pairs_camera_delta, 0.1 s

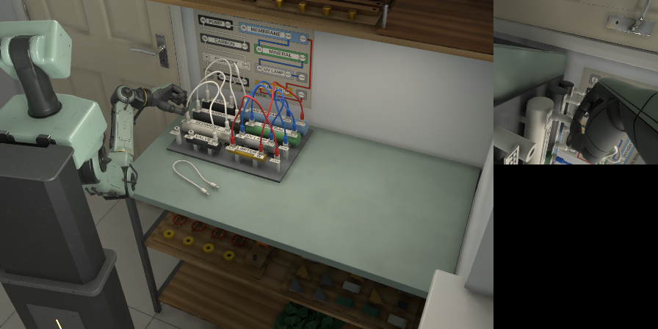R -213 -207 2002, 91 38 18, 11 -63 77, 0, tips 23 46 129, 25 62 129, 8 54 76, -13 51 67. Base. Camera 1249, -4 -76 -65

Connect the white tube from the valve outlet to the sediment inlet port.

position x=-1 y=+2 z=+1 rotation rx=-0.5 ry=+0.2 rz=-0.1 thumb thumb_x=+3 thumb_y=+23 thumb_z=-16 index index_x=+4 index_y=-20 index_z=-14 middle middle_x=+0 middle_y=+0 middle_z=-1 ring ring_x=+0 ring_y=+0 ring_z=+0 | base forward=+0 left=+0 turn_left=+0.0
